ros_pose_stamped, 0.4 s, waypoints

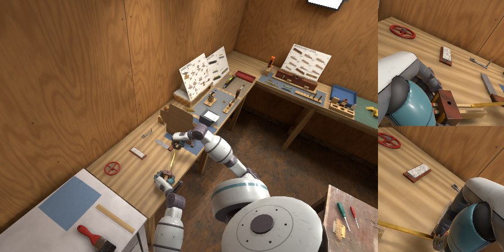R 295 -720 84, 9 -1 -100, 90 -44 8, 0, tips 21 48 153, 25 68 155, 9 56 79. L 356 -529 32, -26 -79 -55, -95 30 1, 50, tips 22 -22 153, 29 -92 154, 6 -92 154. Base. Camera 370 128 1191, -11 -69 -72, -99 5 11
right_pose: {position: {x: 0.2951, y: -0.7204, z: 0.0837}, orientation: {x: 0.847, y: 0.530, z: 0.036, w: 0.026}}
right_gripper: {position: 0.0000}
right_thumb: {thumb_x: 0.0211, thumb_y: 0.0481, thumb_z: 0.1528}
right_index: {index_x: 0.0249, index_y: 0.0685, index_z: 0.1548}
right_middle: {middle_x: 0.0086, middle_y: 0.0560, middle_z: 0.0788}
left_pose: {position: {x: 0.3563, y: -0.5288, z: 0.0325}, orientation: {x: 0.521, y: -0.711, z: 0.276, w: 0.383}}
left_gripper: {position: 0.0496}
left_thumb: {thumb_x: 0.0215, thumb_y: -0.0222, thumb_z: 0.1532}
left_index: {index_x: 0.0292, index_y: -0.0920, index_z: 0.1543}
left_middle: {middle_x: 0.0063, middle_y: -0.0924, middle_z: 0.1544}
base: {forward: 0.0000, left: 0.0000, turn_left: 0.000}

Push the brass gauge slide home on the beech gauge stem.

right_pose: {position: {x: 0.3029, y: -0.7138, z: 0.0633}, orientation: {x: 0.853, y: 0.520, z: 0.047, w: 0.025}}
right_thumb: {thumb_x: 0.0261, thumb_y: 0.0611, thumb_z: 0.1488}
right_index: {index_x: 0.0274, index_y: 0.0536, index_z: 0.1491}
right_middle: {middle_x: 0.0086, middle_y: 0.0552, middle_z: 0.0787}
left_pose: {position: {x: 0.3564, y: -0.5290, z: 0.0317}, orientation: {x: 0.521, y: -0.711, z: 0.276, w: 0.383}}
left_gripper: {position: 0.0348}
left_thumb: {thumb_x: 0.0227, thumb_y: -0.0562, thumb_z: 0.1443}
left_index: {index_x: 0.0295, index_y: -0.0708, index_z: 0.1497}
left_middle: {middle_x: 0.0060, middle_y: -0.0798, middle_z: 0.1511}
base: {forward: 0.0001, left: 0.0004, turn_left: 0.000}
